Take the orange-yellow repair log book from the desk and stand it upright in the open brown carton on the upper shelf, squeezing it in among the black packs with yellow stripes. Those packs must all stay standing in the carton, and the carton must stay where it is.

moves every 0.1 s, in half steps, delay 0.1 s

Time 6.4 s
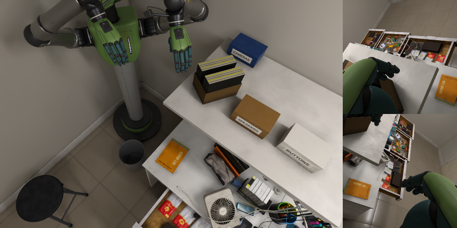C561 R448659407500600500563500422096t515488623i521606624m504606625r487607622l472604602e361657427 L508665404500600501473499596096t515512623i521394624m504394625r487393622l472396602e538665487

hold
Lt500501500i500498499
Lt500508497i500491496m500495498r500498499
Lt499515492i500484491m500490494r500492495l499495497
Lt500520487i500478485m500481487r500485490l499489492
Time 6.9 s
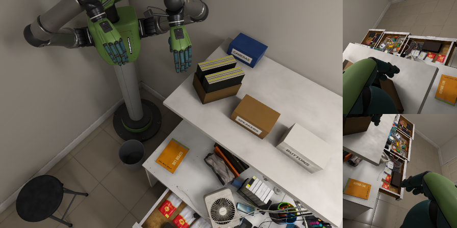C561 R448659407500600500563500422096t515488623i521606624m504606625r487607622l472604602e361657427 L508665404500600501473499596096t515512623i521394624m504394625r487393622l472396602e538665487

Lt501517487m500481485r500482488l498482484
Lt502510490i500489489m500487489r500488491l499486487
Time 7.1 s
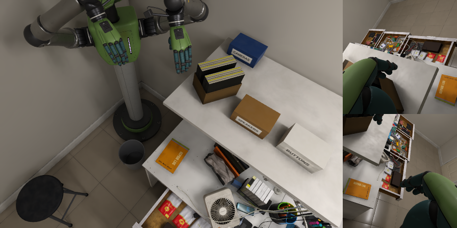C561 R448659407500600500563500422096t515488623i521606624m504606625r487607622l472604602e361657427 L508665404500600501473499596096t515523619i521386620m504387622r487389619l471393601e538665487

Lm500493494r500492494
Lt498502498r500494495l499496495
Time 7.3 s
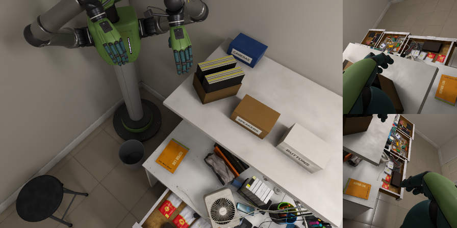C561 R448659407500600500563500422096t515488623i521606624m504606625r487607622l472604602e361657427 L508665404500600501473499596096t516535609i521373610m504373610r487375610l470380589e538665487

Lt499501499l499497496
R492500500 L495506503
